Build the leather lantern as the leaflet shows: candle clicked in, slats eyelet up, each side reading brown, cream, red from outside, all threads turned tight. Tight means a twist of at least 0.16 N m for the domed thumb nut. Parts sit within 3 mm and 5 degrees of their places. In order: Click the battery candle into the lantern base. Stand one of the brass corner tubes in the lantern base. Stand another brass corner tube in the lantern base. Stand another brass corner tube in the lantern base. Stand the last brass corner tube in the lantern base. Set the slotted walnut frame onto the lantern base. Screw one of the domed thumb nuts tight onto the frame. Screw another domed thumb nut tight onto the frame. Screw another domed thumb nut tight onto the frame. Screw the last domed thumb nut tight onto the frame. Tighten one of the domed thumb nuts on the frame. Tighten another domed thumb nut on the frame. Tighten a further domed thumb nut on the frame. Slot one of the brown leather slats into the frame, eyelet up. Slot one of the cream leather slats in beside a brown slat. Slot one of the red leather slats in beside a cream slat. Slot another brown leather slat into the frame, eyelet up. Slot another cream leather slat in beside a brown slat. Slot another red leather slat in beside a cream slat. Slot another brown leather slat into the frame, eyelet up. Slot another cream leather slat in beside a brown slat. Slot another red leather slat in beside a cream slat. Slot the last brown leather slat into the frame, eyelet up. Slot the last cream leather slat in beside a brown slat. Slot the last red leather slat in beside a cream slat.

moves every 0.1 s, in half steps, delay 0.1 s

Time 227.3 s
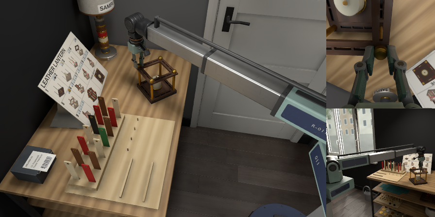C547 R472687502500600500419500441022e491631486

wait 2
R500500500500546500500
R500500500500592500500
R500500500500630500500
R500500500500644500500
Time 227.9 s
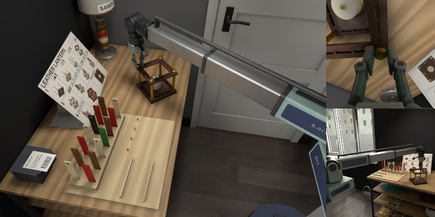C547 R472687502500600500410500457022e491631486

R500500500500650500500
R500500500500652500500
R500500500500652500500
R500500500500650500500
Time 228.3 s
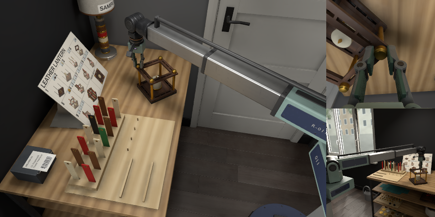C547 R472687502500600500411500545022e491631486

R500500500500650500500
R500500500500650500500
R500500500500652500500
R500500500500652500500
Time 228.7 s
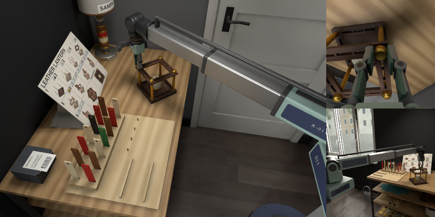C547 R472687502500600500463500593022e491631486

R500500500499652498500
R500500500499650498500
R500500500499650498500
R500500500500650500500
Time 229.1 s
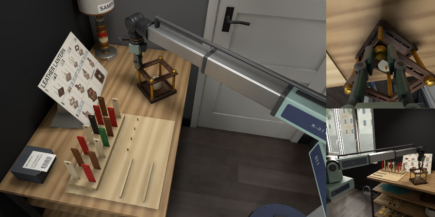C547 R472687502500600500545500589022e491631486

R500500500500652500500
R500500500500652500500
R500500500500652500500
R500500500500652500500
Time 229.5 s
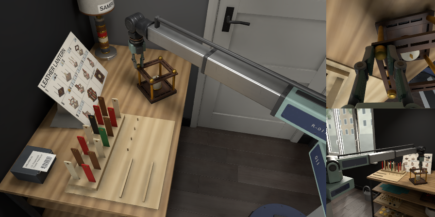C547 R472687502500600500596500527022e491631486

R500500500499650498500
R500500500499650498500
R500500500499650498500
R500500500499652498500
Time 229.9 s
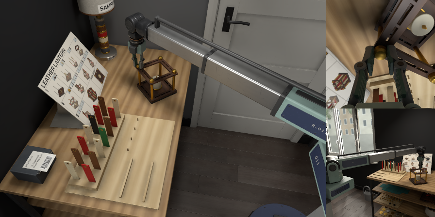C547 R472688502500600500579500439022e491631486

R500500500499652498500
R500498500499652498500
R500498500499650498500
R500498500500644500510
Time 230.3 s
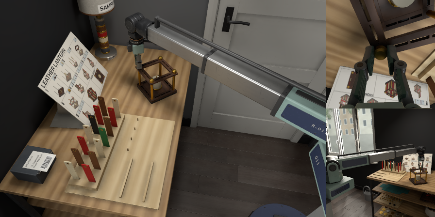C547 R472688502500600500517500402022e491632486

R500500500500604500509
R500500500500560500500
hold
hold
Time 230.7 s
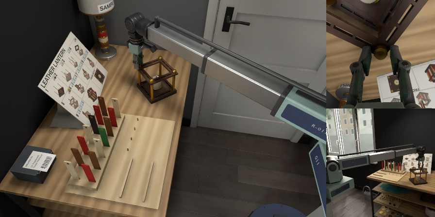C547 R472687502500600500454500411031e491631486

hold
hold
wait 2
R500500500500454500500
R500500500500408500500
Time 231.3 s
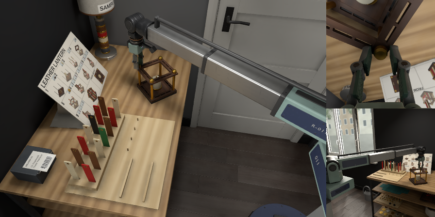C547 R472688502500600500452500412031e491632486

R500500500500370500500
R500500500500356500500
R500500500500350500500
R500500500500348500500
